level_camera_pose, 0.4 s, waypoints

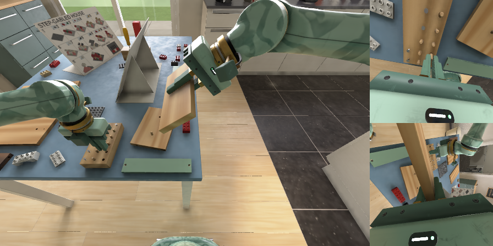R -24 214 279, -77 64 0, -64 -77 1, 15. L -279 410 239, 1 100 -1, 100 -1 0, 6. Base. Head 0 50. Camera 482, 0 77 64, 100 0 0
R494553320423564500436423501015 L430603310501600499600499500006 B500500500 E500500

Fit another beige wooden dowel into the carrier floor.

R494553320423564500436423501000 L443598322501600500600499508000
